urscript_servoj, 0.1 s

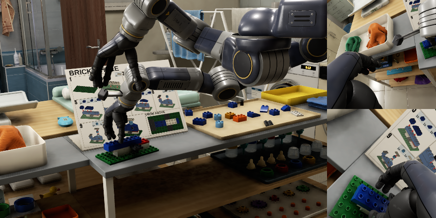R joints -31 69 -45 37 6 -85 73, 588 161 69, 0 0 -100, 96 -28 0, 38, tips 15 20 124, 24 73 125, 6 73 125, -10 42 59, -22 40 54. L joints -24 101 60 115 -74 -112 -83, 400 334 292, 0 0 -100, -100 0 0, 96, tips 15 12 123, 21 -106 124, 4 -106 125, -13 -107 122, -28 -104 102. Torso joints 579. Base. Camera -277 1101 487, 56 -79 -25, -82 -57 -3
servoj([-0.5489, 1.2017, -0.7820, 0.6512, 0.1069, -1.4878, 1.2739]) # right
rq_move(153) # right
set_thumb([0.015, 0.020, 0.124]) # right
set_index([0.024, 0.073, 0.125]) # right
set_middle([0.006, 0.073, 0.125]) # right
set_ring([-0.010, 0.042, 0.059]) # right
set_little([-0.022, 0.040, 0.054]) # right
servoj([-0.4264, 1.7632, 1.0403, 2.0092, -1.2984, -1.9547, -1.4491]) # left
rq_move(0) # left
set_thumb([0.015, 0.012, 0.123]) # left
set_index([0.021, -0.106, 0.124]) # left
set_middle([0.004, -0.106, 0.125]) # left
set_ring([-0.013, -0.107, 0.122]) # left
set_little([-0.028, -0.104, 0.102]) # left
set_torso([0.579])
set_base([0.000, 0.000, 0.0000])

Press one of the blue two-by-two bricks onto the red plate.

servoj([-0.5460, 1.2165, -0.7756, 0.6618, 0.1104, -1.5100, 1.2618]) # right
set_ring([-0.010, 0.041, 0.063]) # right
set_little([-0.021, 0.039, 0.058]) # right
set_base([0.000, 0.000, -0.0002])
